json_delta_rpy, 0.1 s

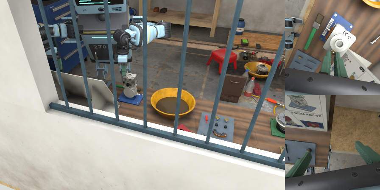R 495 -284 167, -1 0 -100, 0 -100 0, 110. L 576 158 178, 0 0 -100, 100 0 0, 9. Base. Camera 1686 266 846, -80 0 -60, 0 100 -1

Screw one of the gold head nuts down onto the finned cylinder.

{"left": {"position": {"x": -1.4, "y": -0.1, "z": 0.0}, "rotation": {"roll": 0.0, "pitch": 0.0, "yaw": -12.8}, "grip": 0.00}}
